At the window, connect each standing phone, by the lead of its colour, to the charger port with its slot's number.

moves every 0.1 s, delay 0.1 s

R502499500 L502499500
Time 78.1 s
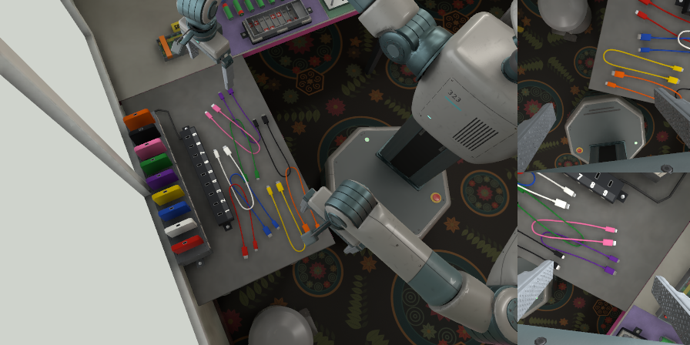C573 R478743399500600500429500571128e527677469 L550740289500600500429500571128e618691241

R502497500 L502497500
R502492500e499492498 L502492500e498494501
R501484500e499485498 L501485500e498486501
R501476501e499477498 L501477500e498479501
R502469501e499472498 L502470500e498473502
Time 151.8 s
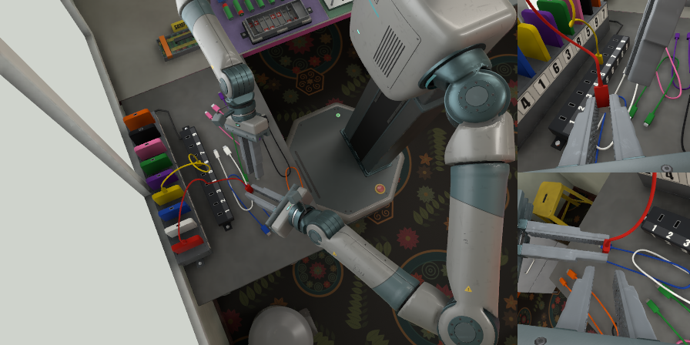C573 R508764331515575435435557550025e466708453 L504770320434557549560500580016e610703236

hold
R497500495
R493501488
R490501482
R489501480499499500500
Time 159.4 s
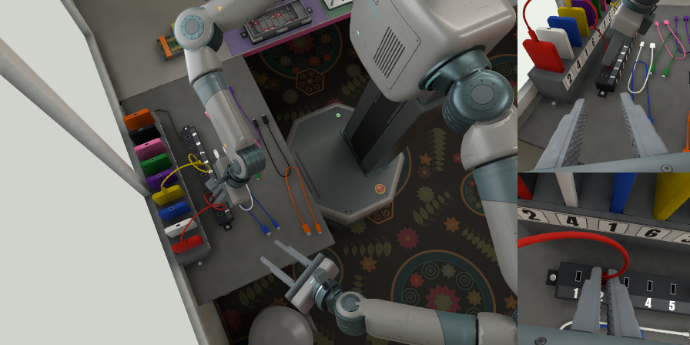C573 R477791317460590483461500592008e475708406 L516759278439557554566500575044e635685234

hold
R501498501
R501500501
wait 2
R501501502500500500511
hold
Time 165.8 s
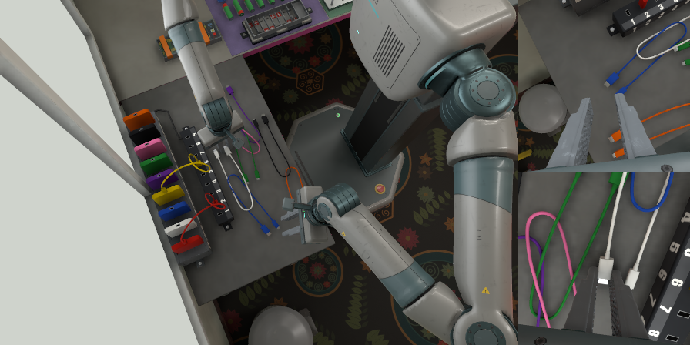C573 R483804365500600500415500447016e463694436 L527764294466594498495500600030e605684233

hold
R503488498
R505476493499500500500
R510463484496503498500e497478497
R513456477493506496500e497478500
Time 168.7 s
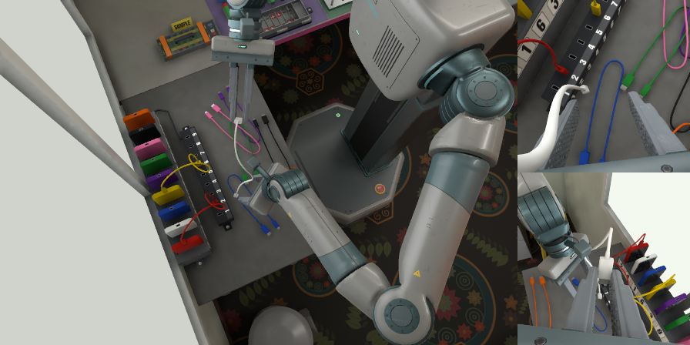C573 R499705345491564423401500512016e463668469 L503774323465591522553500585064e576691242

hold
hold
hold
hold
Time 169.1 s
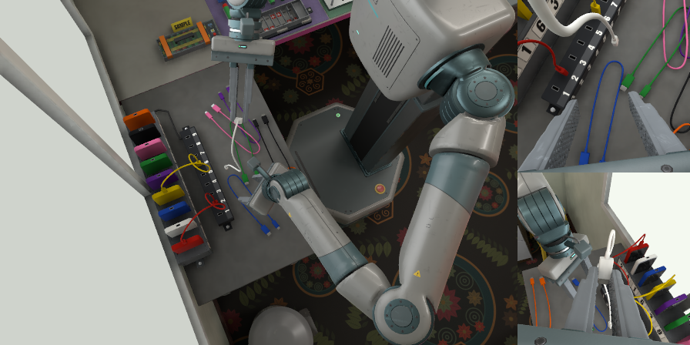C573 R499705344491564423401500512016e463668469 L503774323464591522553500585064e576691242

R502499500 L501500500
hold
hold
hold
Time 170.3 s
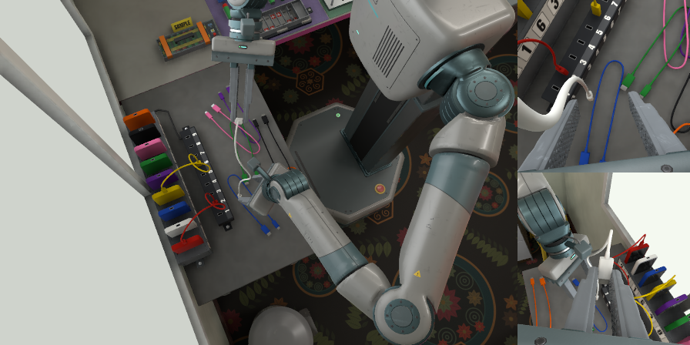C573 R499705344491564423401500512016e463668469 L503774322464591522553500585064e576691242

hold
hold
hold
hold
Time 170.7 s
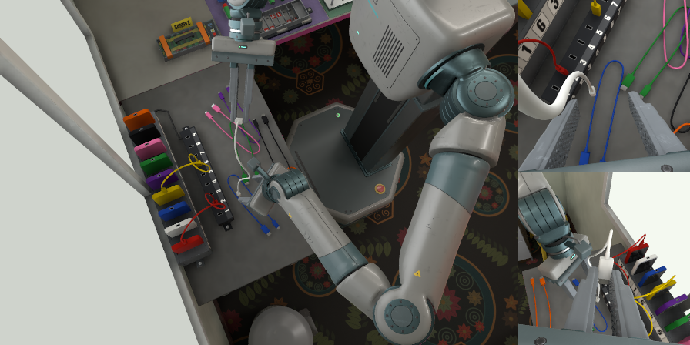C573 R499705344491564423401500512016e463668469 L503774322464591522553500585064e576691242

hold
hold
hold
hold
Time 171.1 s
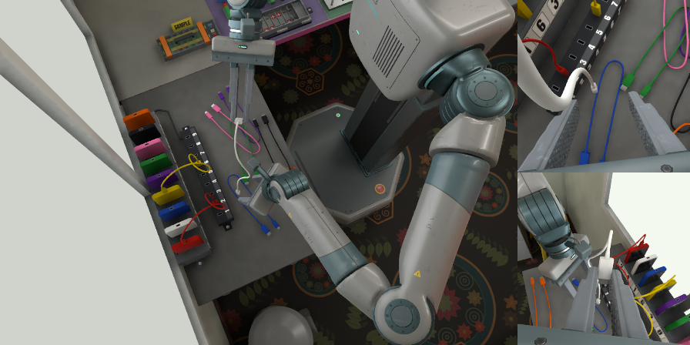C573 R499705344491564423401500512016e463668469 L503774322464591522553500585064e576691242

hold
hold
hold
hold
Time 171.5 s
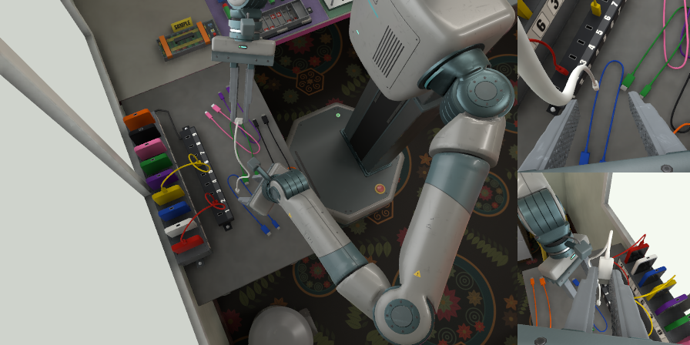C573 R499705344491564423401500512016e463668469 L503774322464591522553500585064e576691242

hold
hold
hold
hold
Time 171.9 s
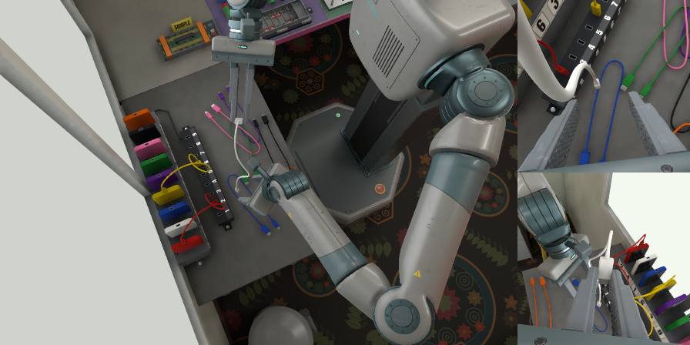C573 R499705344491564423401500512016e463668469 L503774322464591522553500585064e576691242

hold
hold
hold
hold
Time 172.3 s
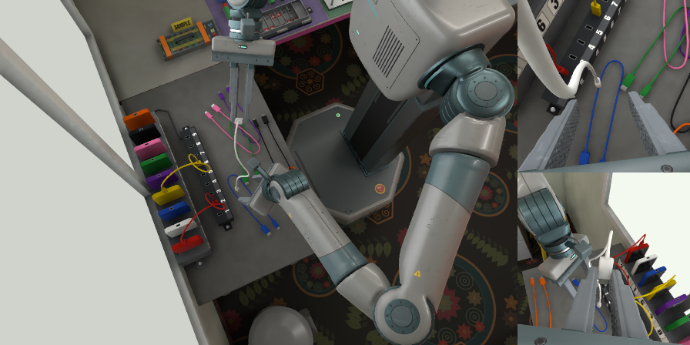C573 R499705344491564423401500512016e463668469 L503774322464591522553500585064e576691242

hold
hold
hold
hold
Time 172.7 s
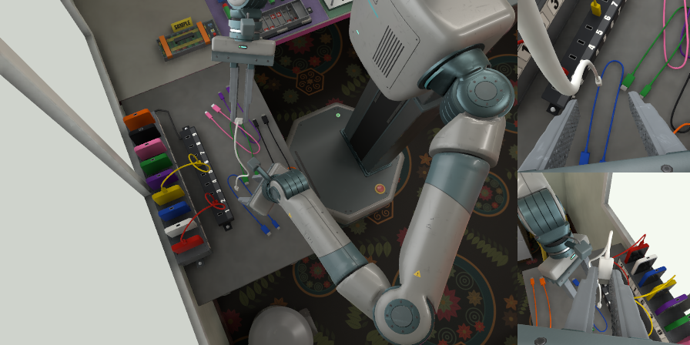C573 R499705344491564423401500512016e463668469 L503774322464591522553500585064e576691242

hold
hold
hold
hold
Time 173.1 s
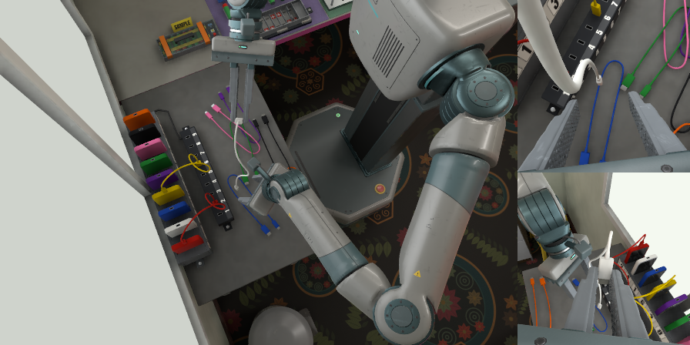C573 R499705344491564423401500512016e463668469 L503774322464591522553500585064e576691242

L500501501500500500486
L495509503501498501500
L489518506502496503483
L483524509502495504500e489521509
L480524511502495504491
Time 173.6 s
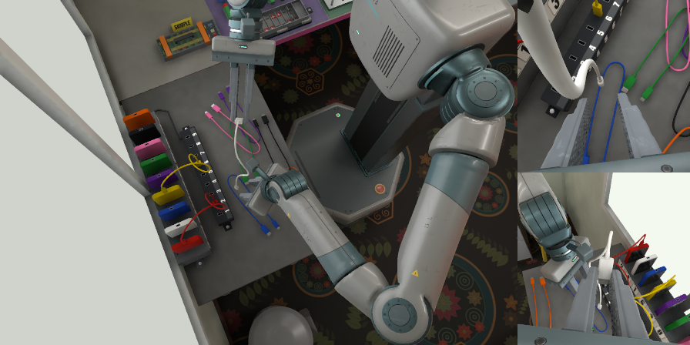C573 R499705344491564423401500512016e463668469 L500778323462590523551500586035e574696243

L480518511
R501500501 L483513510
L488505507500499501500
L494502504
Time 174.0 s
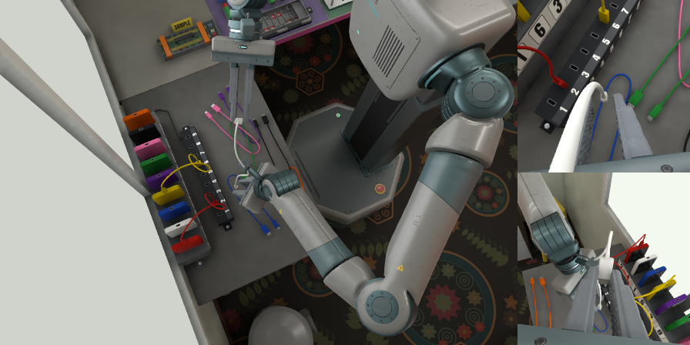C573 R499705344491564423401500512016e463667469 L494784326459589523548500588026e570700246

hold
L500499501500500500474
hold
hold
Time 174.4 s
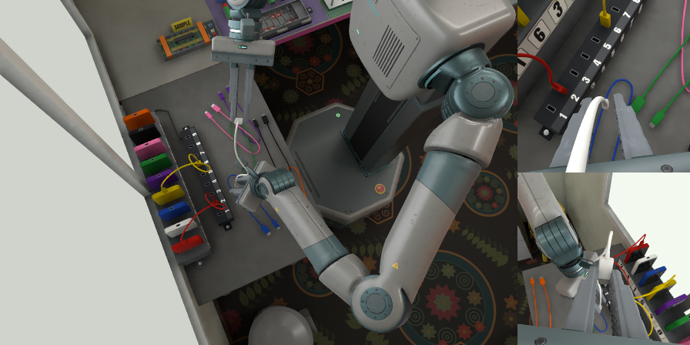C573 R499705344491564423401500512016e463668469 L493785327459588522548500588008e569701247

hold
hold
hold
R488499503 L502489498500495500500
R473499506 L503479494500490500500
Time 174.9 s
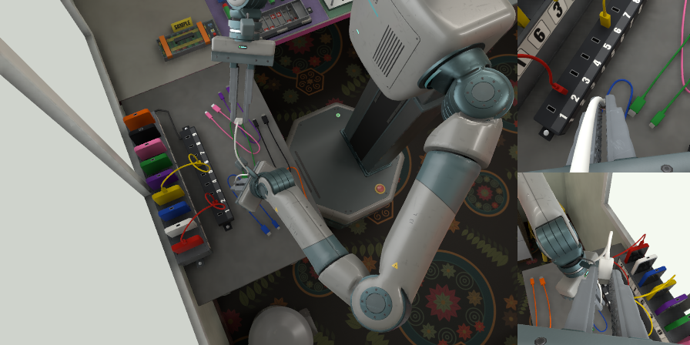C573 R499705344491564423401500511016e463668469 L493785327459588522548500588007e569700247

R455499510 L505466491499483500500
R443499513 L506459489499480500500
R439500513 L504454486499477500500
R440501512499501501500 L501454484500476499500e495478497
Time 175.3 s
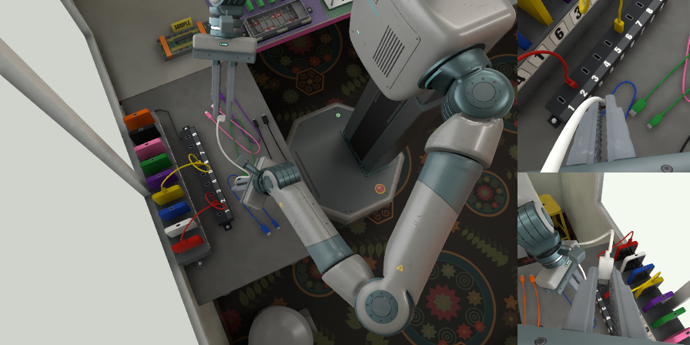C573 R484705347492564423401500511016e466669481 L494774324456589514530500595007e570697245

R446503510 L495455481500476499500
R452504508e505503514 L489457479500476499500
R458506507e504501511 L484458477500476499500
R462507506e502504506 L480459475500476500500
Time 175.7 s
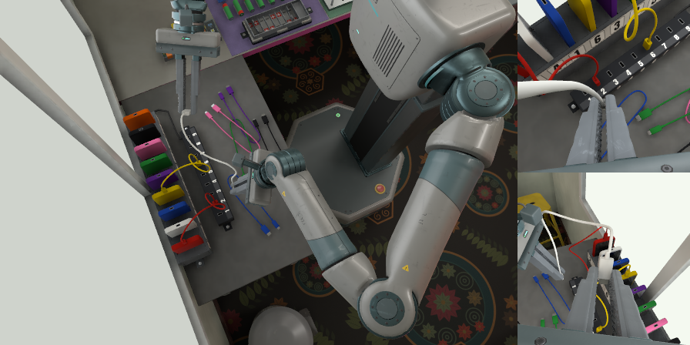C573 R466707351491563423401500512016e468670488 L492759318454589502503500600007e567689246

R463509506 L473461472500476500500
R463508504 L468464471499478500500
R468509503 L466474474499482499500
R475507501 L469483479500487500500
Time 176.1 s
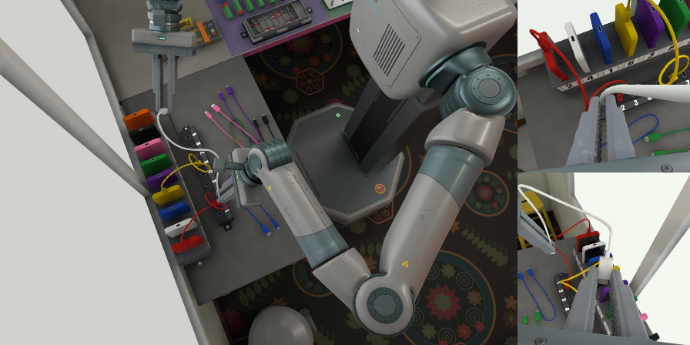C573 R455709353491563423401500512016e468671489 L484748310456589491479500598007e563683247

R483504500 L474490484500491500500
R488503500 L479494486500494501500
R489504500 L475496485500495501500
R486506500 L468497483500494500500
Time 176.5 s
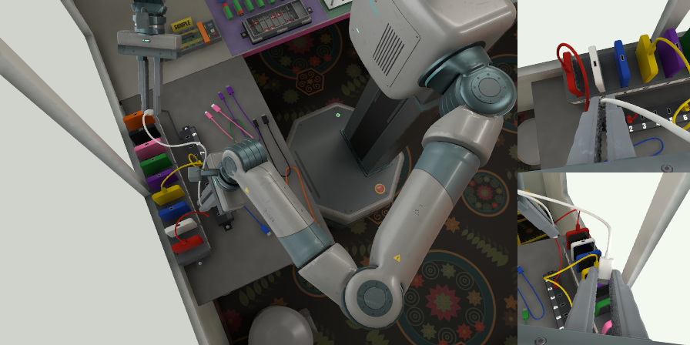C573 R447712353490563423401500512016e468673489 L473744303458589485466500594007e557681250

R486508500 L465500482500495500500
R487509500 L466503484e482500512
R491509501e498503496 L471505485499498501500
R495507501e499501496 L476504488
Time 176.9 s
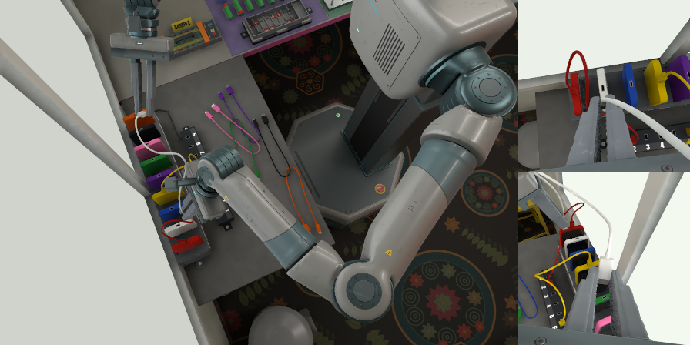C573 R442714353490563423401500512016e468675488 L462744298460590483461500592007e553681253

R498503501e499499497 L485501492
Re499501497
hold
hold
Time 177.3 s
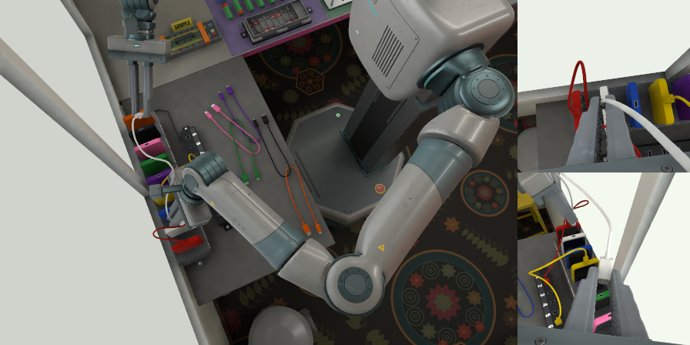C573 R441717354490563423401500512016e468675488 L456745296459589482461500592007e551681255

hold
hold
hold
R502498499
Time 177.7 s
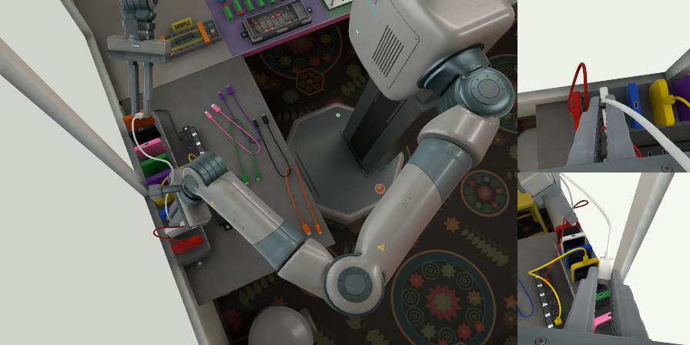C573 R440717354490563423401500512016e468675488 L456745296459589482461500592007e551681255

hold
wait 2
L502509500501500499500
L503519500501500498500
L503525500501500498500
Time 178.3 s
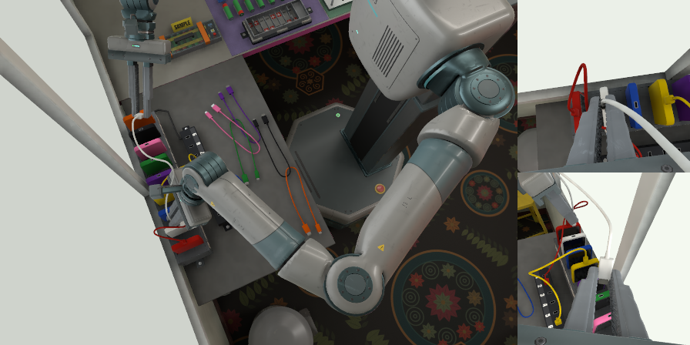C573 R441716353490563423401499512016e468675488 L456747296459590482461500592007e551683255

L502524500501500498500
L502518500
L502513500
R502499500 L502510500
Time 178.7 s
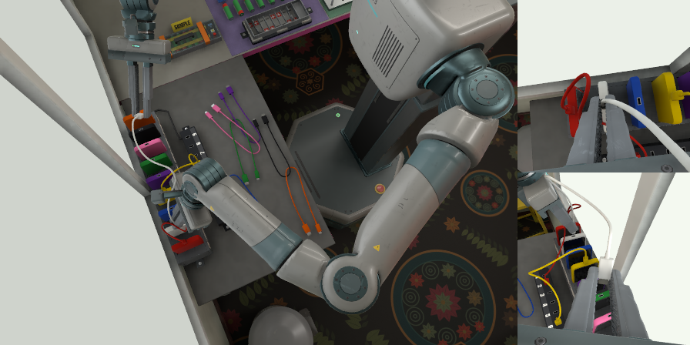C573 R440717353490563423401499512016e468675488 L456754296461591483461500592007e550686256

L502510500
L502512500
L502514500
L502514500
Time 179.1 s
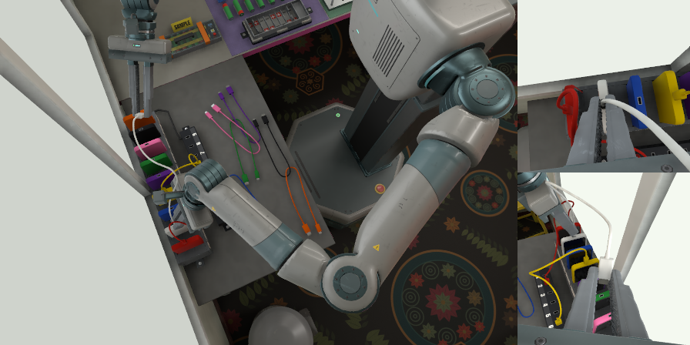C573 R441716353490563423401499512016e468675488 L456756296460590483461500592007e551688256

hold
hold
hold
hold
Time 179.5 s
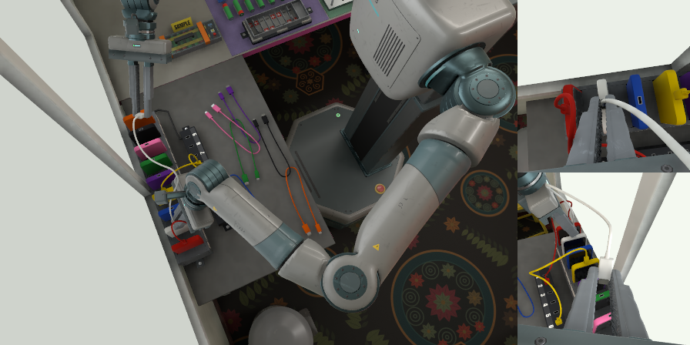C573 R441716353490563423401499512016e468675488 L456757296460590483461500592007e551689256

L502505499
L502500499
L502497499
L502495500
hold
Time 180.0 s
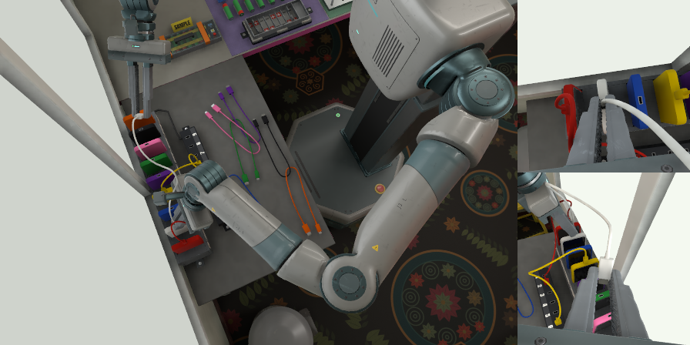C573 R440717353490563423401500512016e468675488 L456757295461591483461500592007e551688256

hold
hold
hold
L501497500
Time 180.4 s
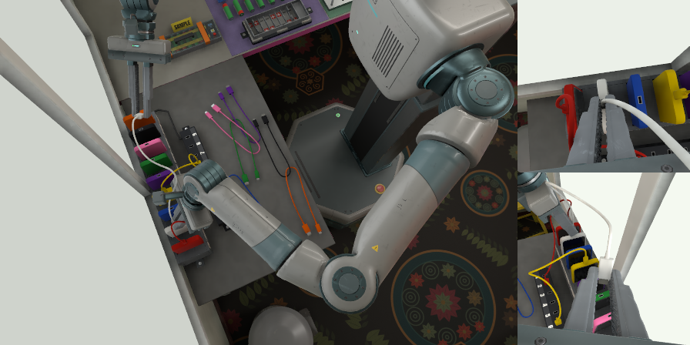C573 R441716353490563423401499512016e468675488 L456756296461591483461500592007e551688256

hold
L501499500
L501503500
L502505500
hold
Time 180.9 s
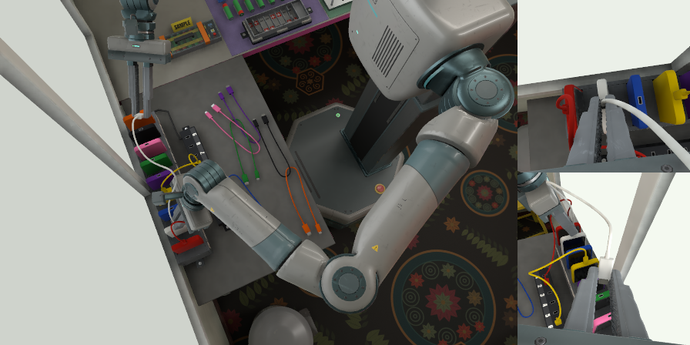C573 R441716353490563423401499512016e468675488 L456756296462591483461500592007e551688256

L502501500500500500512
hold
hold
hold
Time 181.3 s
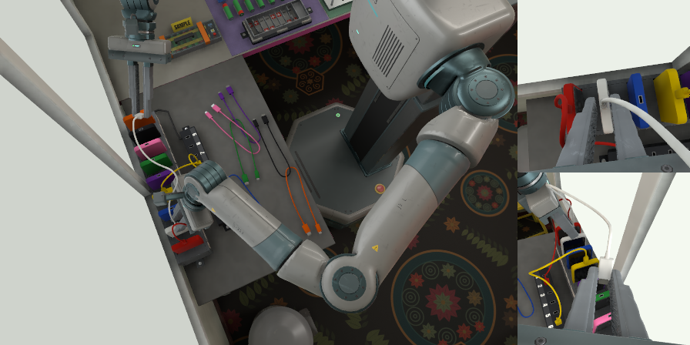C573 R441717353490563423401499512016e468675488 L456757296461591483461500592019e551689256

R507504500 L504494502
R518512500 L509485504e502489497
R531523501 L520478508500500500503
R543532501 L534477515
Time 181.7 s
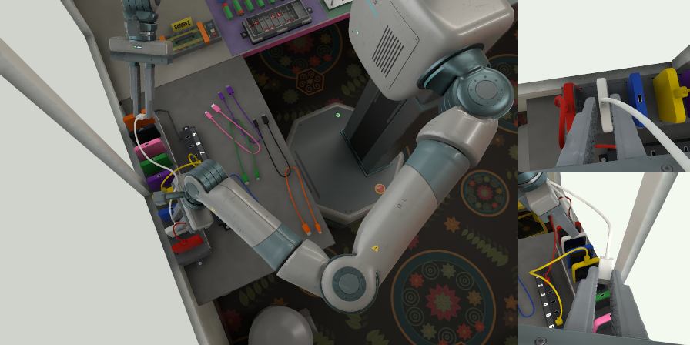C573 R442718353490563423401500512016e468676488 L457756296462591483461500592019e551688256

R552539501 L548481522501501500503
R556543501 L556486526502502501500
R557544499500499499500 L558492527505504501500e528500482
R556545496 L555498527509508502500
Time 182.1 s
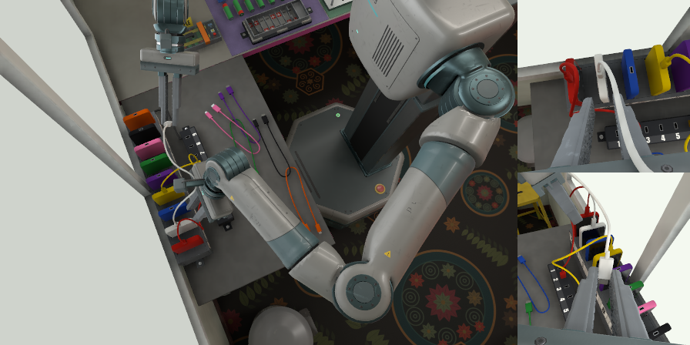C573 R460732353490563423401499512016e469685490 L473749303460590485462499592025e559684250

R554545490 L548503526513512502500
R551546483 L540507524516515503500
R549545476 L534509521517516503500
R546545471 L530508520518516503500
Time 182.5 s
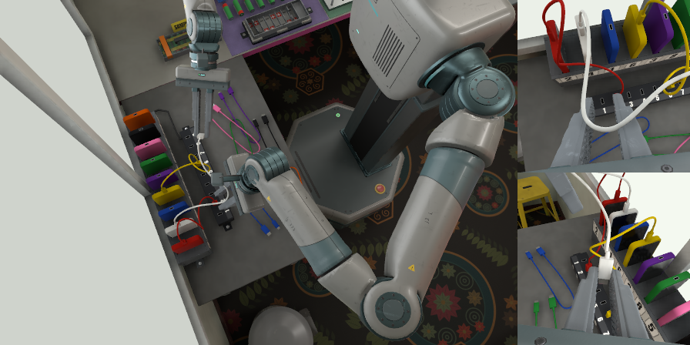C573 R477748349491563423401500511016e470701483 L488750311457590503475485595025e573688242

R545544469 L529508519518516503500
R544544469 L529507520518516503500
R540540472e513549463 L529508520518515502500
R533532477e513540469 L530509521518515502500
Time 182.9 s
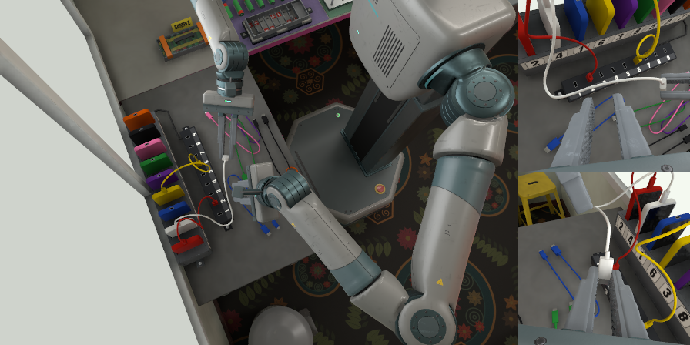C573 R491763339491563423401500511016e473719470 L498753317457586529493465593025e589692237

R523522484e509526479 L527512522517514501500
R513512492499500500500e505514489 L524517523515512501500
L518521523511508501500
L511523522e500514503
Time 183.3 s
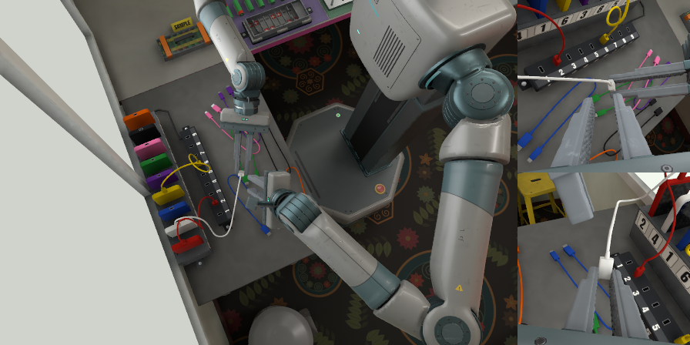C573 R499770333491563423401500512016e475726465 L507758324463578551507448585025e597697236

L506519517502502500500e495511503
L503511511e493506503
hold
hold
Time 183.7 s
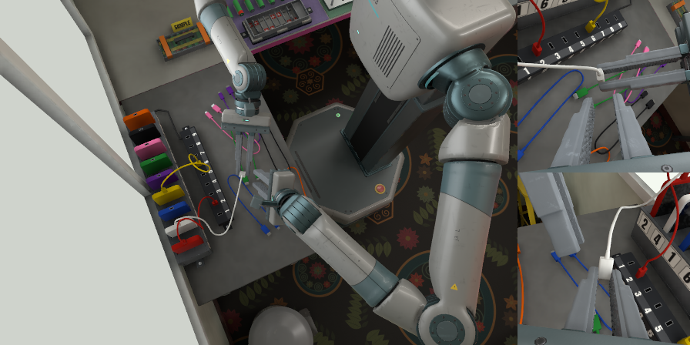C573 R499770333491563422401500511016e475726465 L509764329464576554510445583025e597699237

hold
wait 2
R500499502
R499499502
hold
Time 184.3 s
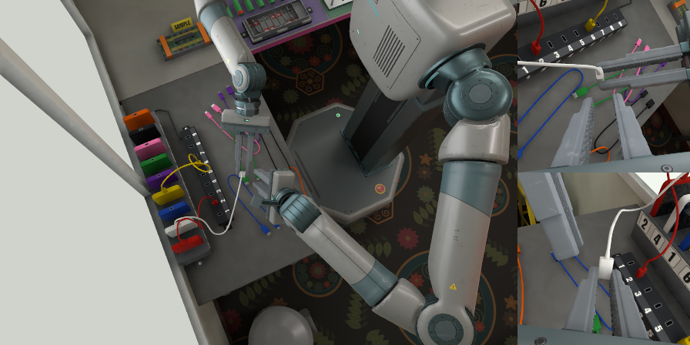C573 R499770333491563422401500511016e475726465 L509764329464576554509445583025e596700237

hold
hold
L493500502
L486501503501499499500
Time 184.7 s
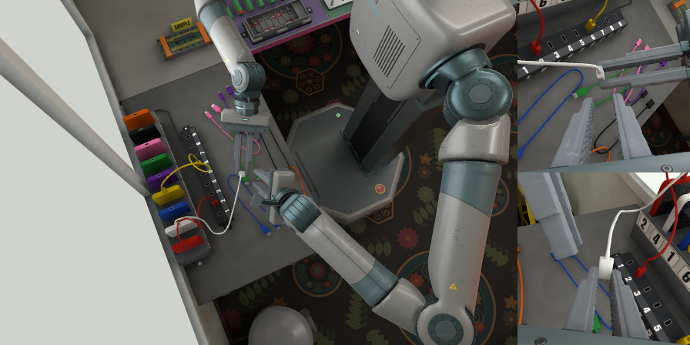C573 R498770333491563422401500511016e475726465 L508764329464576554509445583025e596700237

L479502505501498499500
L477502505
L478502505500498499500
L481502504500498499500
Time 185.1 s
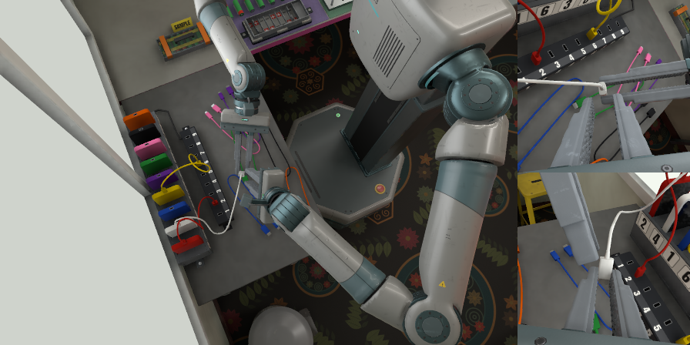C573 R498770333491563422401500511016e475726465 L502765330464576555507444583025e591701239

L487501503
hold
hold
L501499501500500500475
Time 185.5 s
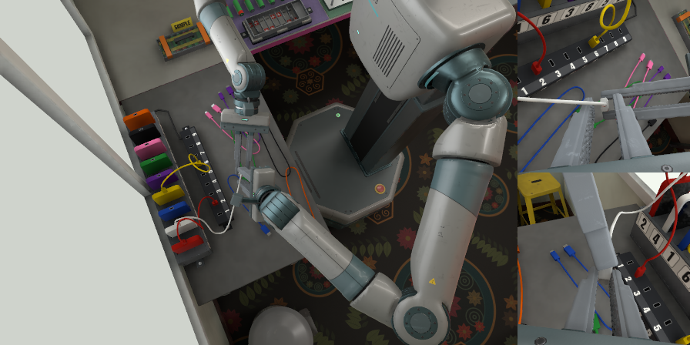C573 R498770333491563422401500511016e475726465 L498766331464576554506444583025e586702240

L501499501
hold
hold
R501499501500501501514
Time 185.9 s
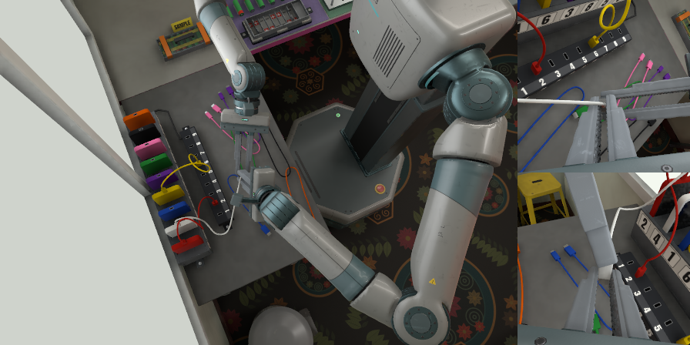C573 R498770333492563422401501511016e475726465 L498765331464576554506444582008e586702240

hold
hold
R501499501500500500500
R501498503
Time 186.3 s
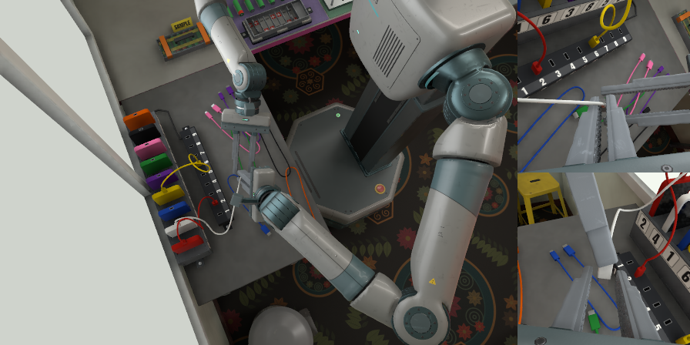C573 R498770333491563423401500512030e475726465 L498766331464576554506444583008e586702240

R501491511
R501483522
R498476536
R492474548499499500504 L500499502499499500500
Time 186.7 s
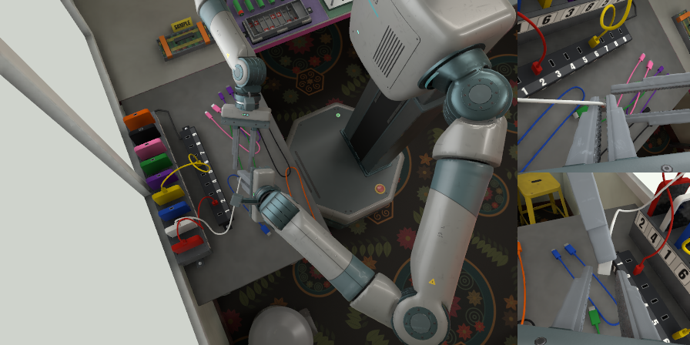C573 R499767337491563423401500512030e475725468 L498766331464576554506444582008e586702240

R483478555498498500500 L495503503495496500500
R473485557498497500503e506458569 L490507505490493500500
R466491556498497500500e509454568 L484510506486490499500
R462495555498497500503e513453564 L481511506484488499500
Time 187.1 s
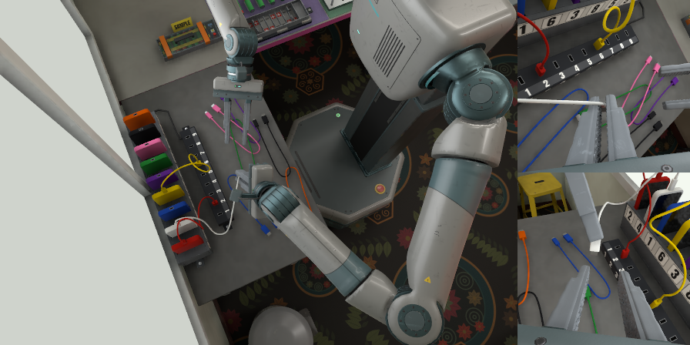C573 R493761355492561421400500510037e476715487 L496767332462579548502449586008e584703241

R462496554498497500500e516453559 L480511506483487499500
R463496554498497500503e517451552 L481511506482486499500
R465496550498497500500e515452542 L483509505483487499500
R468496546498497500500e512452532 L484509504485488499500
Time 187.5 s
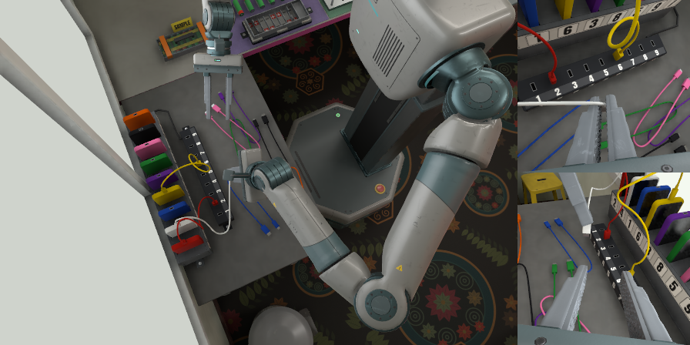C573 R479760375496560420400500505043e483695511 L488772334458588522486469594008e567706250

R472497539498498500500e507453521 L484508504485488498500
R477497532498499500500 L484509504485488498500
R482497524 L483510503485487497500
R489498514 L480512502485487497500e455504538
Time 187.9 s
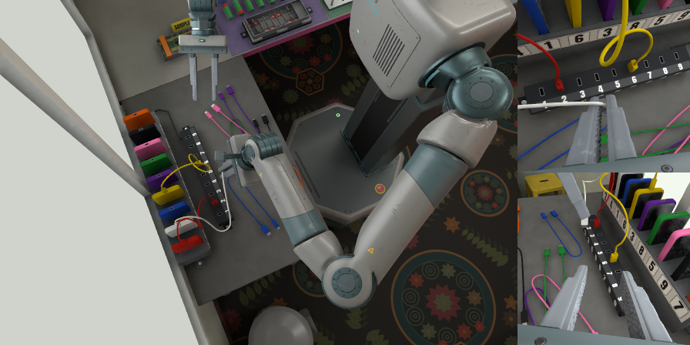C573 R471759388498557418400501503043e485681517 L483775335458591501472486595008e552708260

R495499506500500501500e497487497 L477513499486488497500e459502537
L476514496489491498500e469502530
R502499499 L477513493
L480513492
